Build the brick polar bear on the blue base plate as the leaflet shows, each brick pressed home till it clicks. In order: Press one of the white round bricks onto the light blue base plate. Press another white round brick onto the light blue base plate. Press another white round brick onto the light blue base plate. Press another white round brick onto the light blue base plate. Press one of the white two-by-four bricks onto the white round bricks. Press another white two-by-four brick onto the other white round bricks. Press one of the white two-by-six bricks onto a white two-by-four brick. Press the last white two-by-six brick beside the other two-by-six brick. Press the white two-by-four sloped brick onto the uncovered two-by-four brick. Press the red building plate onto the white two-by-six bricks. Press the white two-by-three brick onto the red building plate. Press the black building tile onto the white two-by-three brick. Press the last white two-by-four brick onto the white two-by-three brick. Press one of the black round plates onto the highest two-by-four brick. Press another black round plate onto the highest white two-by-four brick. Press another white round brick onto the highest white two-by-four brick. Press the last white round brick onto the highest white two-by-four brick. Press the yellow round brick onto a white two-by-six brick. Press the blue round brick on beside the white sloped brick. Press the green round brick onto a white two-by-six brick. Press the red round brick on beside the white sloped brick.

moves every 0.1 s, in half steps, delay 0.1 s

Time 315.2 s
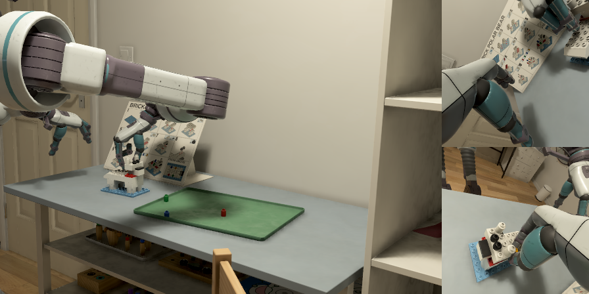C511 R416613742501600499404500473002t522543653i524573655m509556579e488541657 L359599760489588547426524437119t522514652i530370654m506370654e230564713

R504504500500500504500
R504504500498500508500
R503504502497500510500
hold
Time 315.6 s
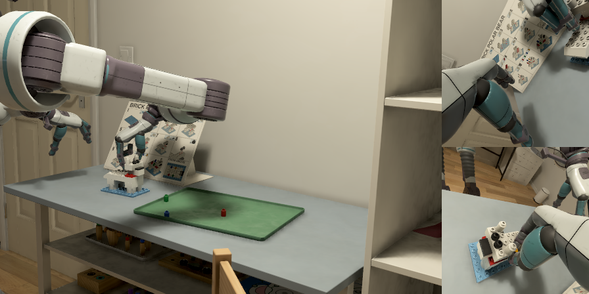C511 R417613742495600497404495473002t522543653i524573655m509556579e488542656 L359599760489588547426524437119t522514652i530370654m506370654e230564713

hold
hold
R500504500
R500508500
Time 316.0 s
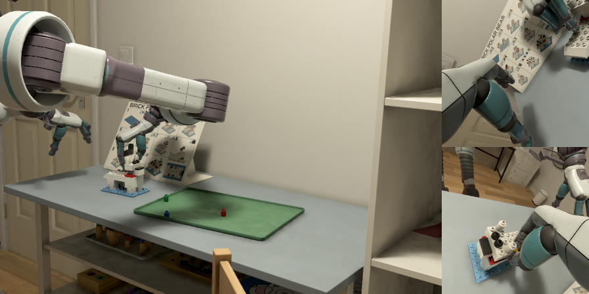C511 R417613742495600497404494473002t522543653i524573655m509556579e488543656 L359599760489588547426524437119t522514652i530370654m506370654e230564713

R498512499
R498510499
R500508500
R500510500
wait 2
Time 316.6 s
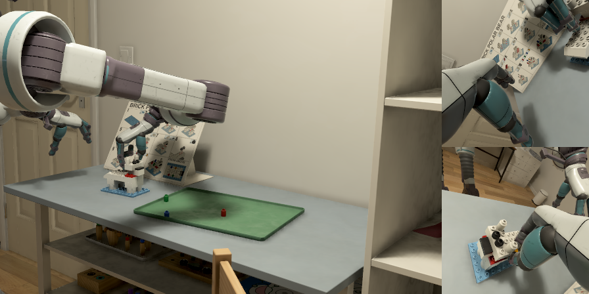C511 R417614742495600497404494473002t522543653i524573655m509556579e488543656 L359599760489588547426524437119t522514652i530370654m506370654e230564713

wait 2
R500500500t501506498i501494498
Rt500501500i500499500
Rt500499500i500501500
R498496499
R498476499t500499500i500501500
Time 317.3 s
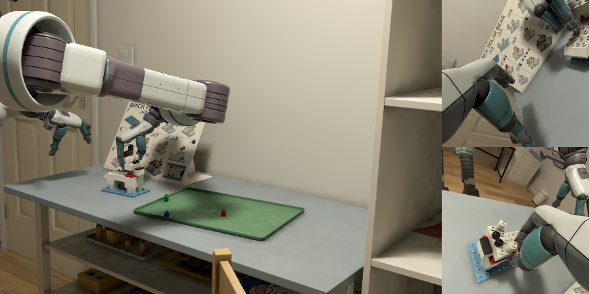C511 R417614742495600497404494473004t521541654i524574655m509556579e488543656 L359599760489588547426524437119t522514652i530370654m506370654e230564713

R500450500i500501500
R502424497500506500500t500495500i499505500m500500501e516466489
R507414485500512500500t500493500i499507500m500501504e526458476
R523424458500520500500m500498508e545460441
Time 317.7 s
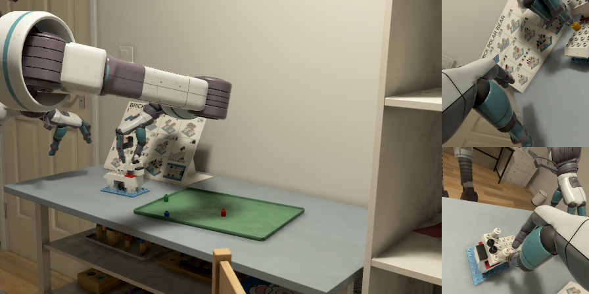C511 R417602741495600498403495476008t521538654i524577655m509556579e492536653 L359599761489588546426524437119t522514652i530370654m506370654e230564713

R542446427500528500500m500496507e562470400
R552464410501530498500m500499508e565474380
R556478403500528500500m500500506e556478375
R556488403498524499500m500502504e548484370
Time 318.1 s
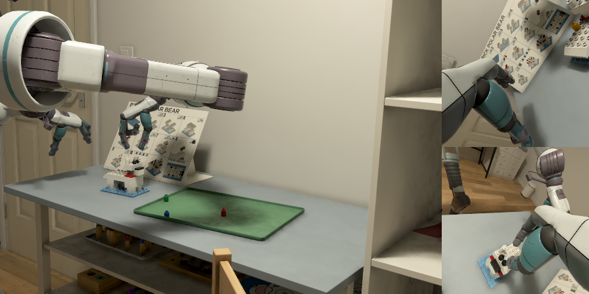C511 R426590726497600500400497496014t521534653i523582655m509554589e505530629 L359599760489588546426524437119t522514652i530370654m506370654e230564713

R554494402498522499500m499500503e537480376
R554500402498520499500
R556502403500518500500m500500501
R556506403500518500500
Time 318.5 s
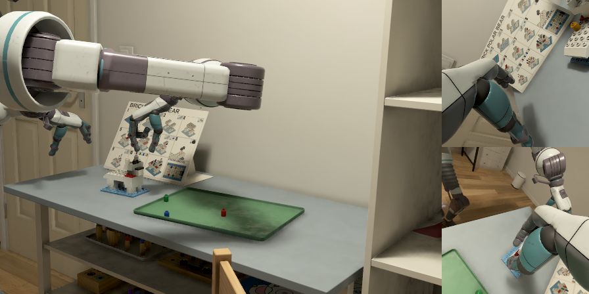C511 R438589704498600500401498512014t521534653i523582655m508554593e512526601 L359599760489588546426524437119t522514652i530370654m506370654e230564713

R555512405498520499500
R554522406498520499500
R552532410498522499500
R549548415498524499500
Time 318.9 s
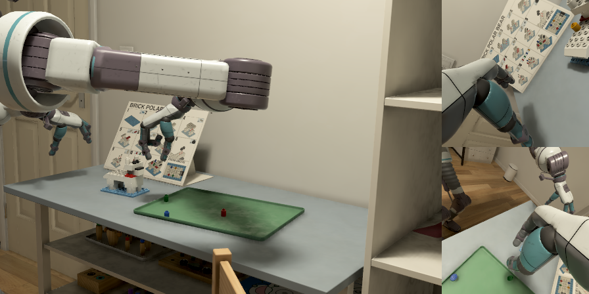C511 R450593683499600501404499527014t521534653i523582655m509554593e512521572 L359599760489588546426524437119t522514652i530370654m506370654e230564713

R543564425498524499500
R534574443498520499500
R523576462498518499500
R512570479498514499500
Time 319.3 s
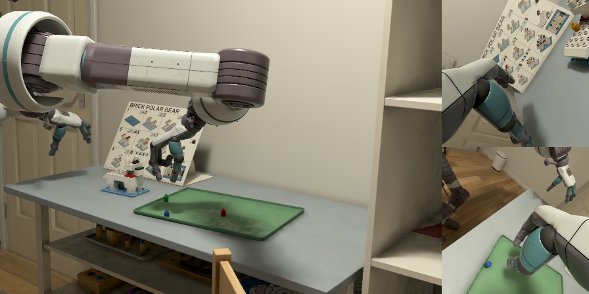C511 R458607669500600500410500543014t521534653i523582655m509554593e509518558 L359599760489588547426524437119t522514652i530370654m506370654e230564713

R508560491501510498500
R503546495501506498500
R500534496
R500516500
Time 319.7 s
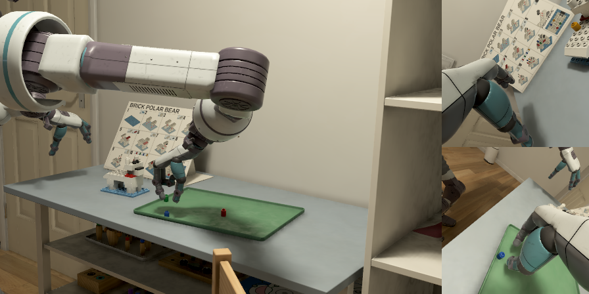C511 R460619666500600499413501549014t521534653i523582655m509554593e509519558 L359599760489588546426524437119t522514652i530370654m506370654e230564713

hold
hold
hold
R495502492
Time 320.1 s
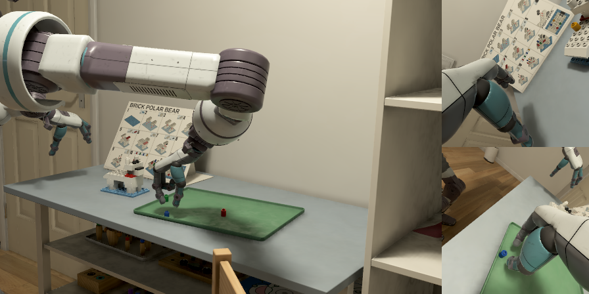C511 R460620666501600499413501549014t521534653i523582655m509554593e509519558 L359599760489588547426524437119t522514652i530370654m506370654e230564713

R490506485
R492516486
R497524493
R499526497
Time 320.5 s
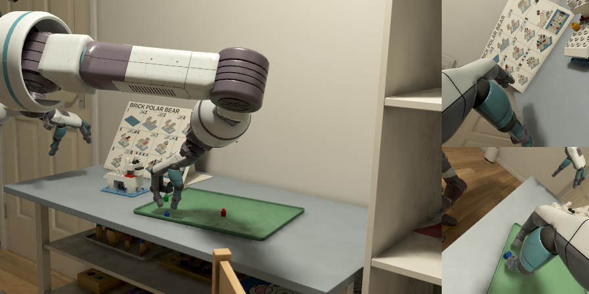C511 R458623664501600500413501549014t521534653i523582655m509554593e509520558 L359599760489588547426524437119t522514652i530370654m506370654e230564713

R500524500
R500518500
R500512500
R500506500500502500500
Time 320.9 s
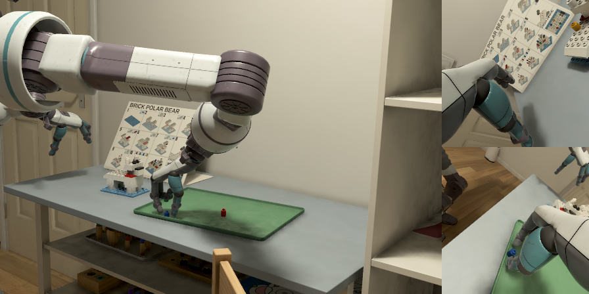C511 R458627664501600499413501549014t521534653i523582655m509554593e509521559 L359599760489588547426524437119t522514652i530370654m506370654e230564713

hold
hold
Rt500503500i500498500
Rt500506500i500495500
hold
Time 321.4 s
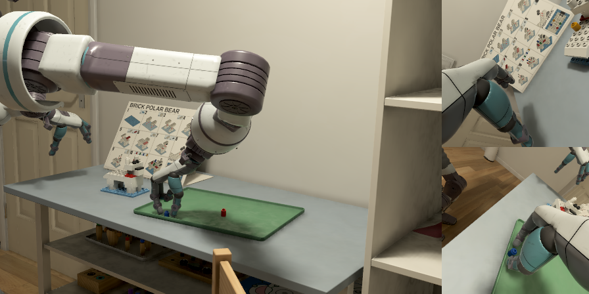C511 R458628664501600499413501550011t521536653i523580655m509554593e509521559 L359599760489588547426524437119t522514652i530370654m506370654e230564713

Rt500505500i501495500
Rt500505500i501495500
Rt500505500i501495500
Rt500505500i500495500
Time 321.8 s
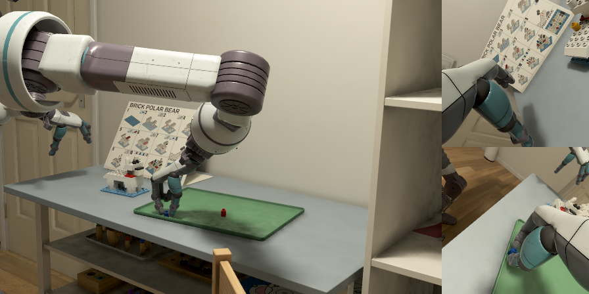C511 R458628664501600499413501550003t521542654i524575655m509554593e509521559 L359599760489588547426524437119t522514652i530370654m506370654e230564713

Rt500504498i500496498
Rt501509497i501492497m500500496
Rt501513495i502488495
Ri502488496m500500496
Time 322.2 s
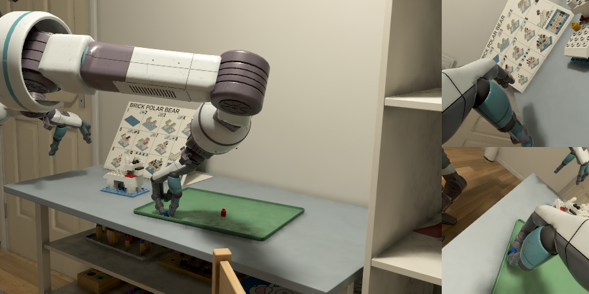C511 R458628664501600499413501550001t521543653i524574655m509555590e509521559 L359599760489588547426524437119t522514652i530370654m506370654e230564713

Rm500500496
Rm500500496
Rm500500496
R500494500t502512497m500500496
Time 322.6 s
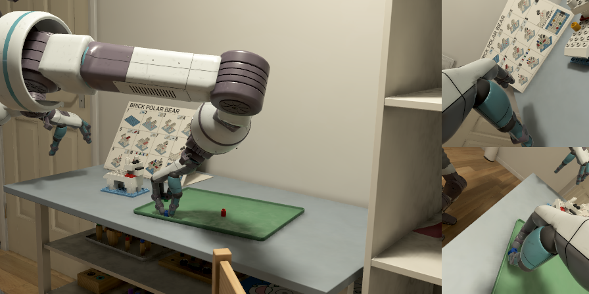C511 R458628664501600499413501550001t521543653i524573654m509555585e509521559 L359599760489588547426524437119t522514652i530370654m506370654e230564713

R500474500500498500500
R499452502500496500500m500500496
R493430508500492500500
R490416517500488500500
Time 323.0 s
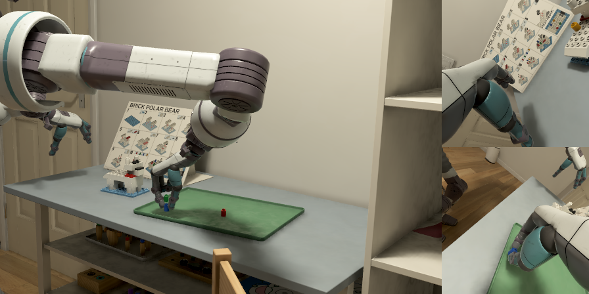C511 R458618664501600500412501547001t521543653i524573654m509555581e509518557 L359599760489588547426524437119t522514652i530370654m506370654e230564713

R481410531499484502500m500501498
R472412546499480502500
R464424560499480502500e516512570
R457436572499480502500
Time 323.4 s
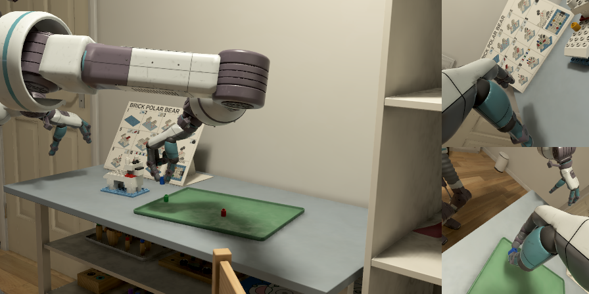C511 R453600673500600500406500535001t521543653i524573654m509556579e510520564 L359599760489588547426524437119t522514652i530370654m506370654e230564713

R449444588500478500500
R445460591499478502500
R445476591499480502500
R445486591500482500500e496520626
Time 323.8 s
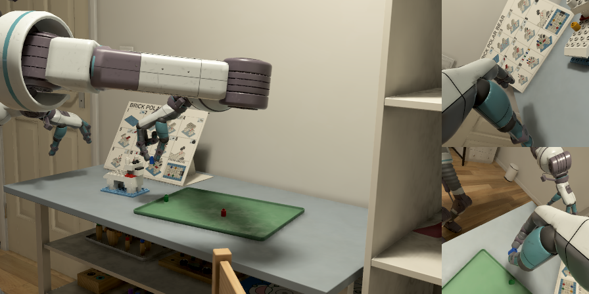C511 R441590692499600499402499520001t521543653i524573654m509556579e512525590 L359599760489588547426524437119t522514652i530370654m506370654e230564713

R444492593500484500500e489516627
R444496593502484501500e481516624
R444502593502484501500e475518620
R444506593502482501500e468520616
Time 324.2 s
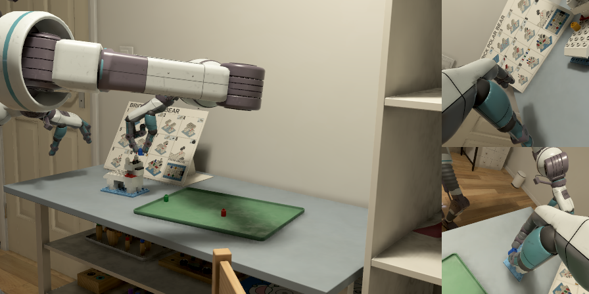C511 R429590713498600499400498507001t521543653i524573654m509556579e509529618 L359599760489588547426524437119t522514652i530370654m506370654e230565713

R444510590500482500500e459518618
R446516589500480500500e453516617
R447526587503478499500
R450534584503478499500
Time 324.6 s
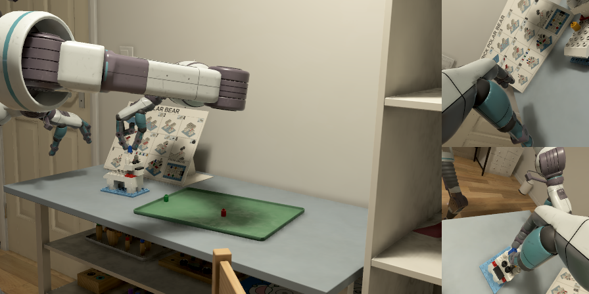C511 R417593732498600499400498491001t521543653i524573654m509556579e498533644 L359599760489588547426524437119t522514652i530370654m506370654e230565713

R458544570502478501500
R468554553502478501500t503512496
R480556533503482499500e461524546
R490552517501488498500e475516527
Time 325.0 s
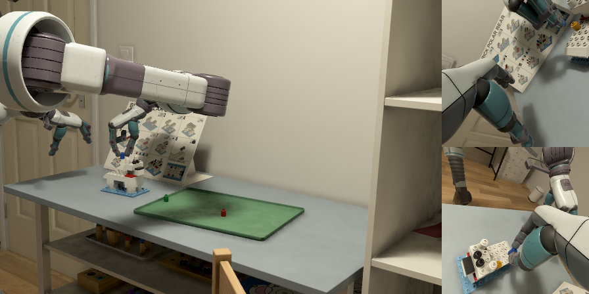C511 R409604745497600498403497475001t521543653i524573654m509556579e487540659 L359599761489588546426524437119t522514652i530370654m506370654e230564713

R499542506501494498500e486516512
R500532500e495514501
R500514500e500504500
hold
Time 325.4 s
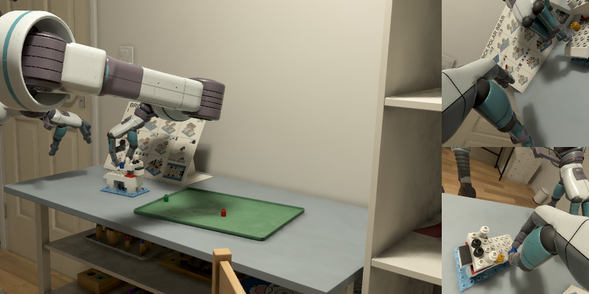C511 R409611746498600498404497473001t522543653i524573654m509556579e484542661 L359599760489588547426524437119t522514652i530370654m506370654e230564713

R500500500
hold
hold
R498502499501500494500
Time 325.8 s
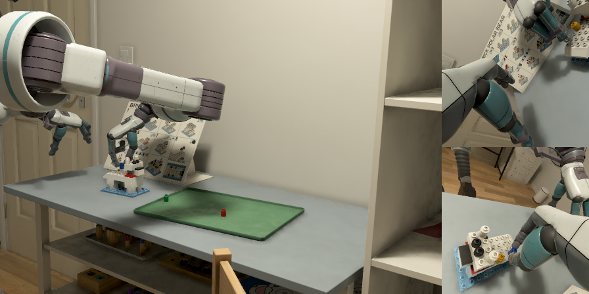C511 R409611746498600499404498473001t522543653i524573654m509556579e485542661 L359599760489588547426524437119t522514652i530370654m506370654e230564713

R497504501503500488500
R496504502
R497506501
R501506498
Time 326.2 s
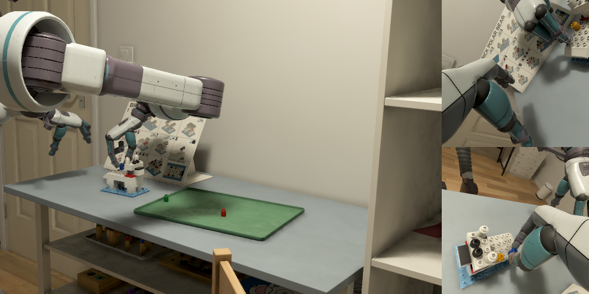C511 R409612746503600500404503473001t522543653i524573654m509556579e484541662 L359599760489588547426524437119t522514652i530370654m506370654e230564713

R503502499
R504502500
R503502502500500504500
R503502502498500508500
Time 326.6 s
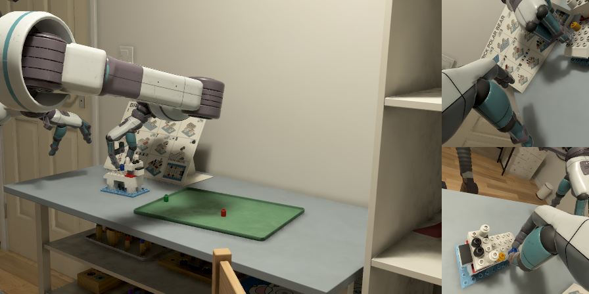C511 R409613746502600500404502473001t522543653i524573654m509556579e484542662 L359599760489588547426524437119t522514652i530370654m506370654e230564713

R504502500498500508500
R502502501499500506500
hold
R500500500
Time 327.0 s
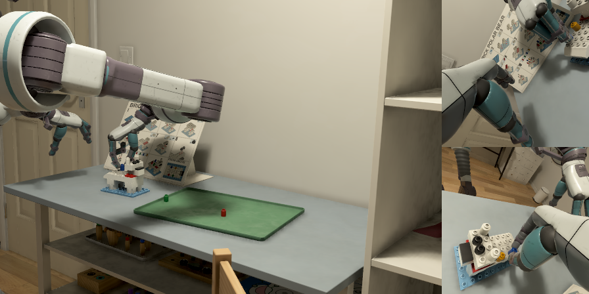C511 R410613746498600498404497473001t522543653i524573654m509556579e484543661 L359599760489588547426524437119t522514652i530370654m506370654e230564713

hold
R500502500
R500508500
R500512500
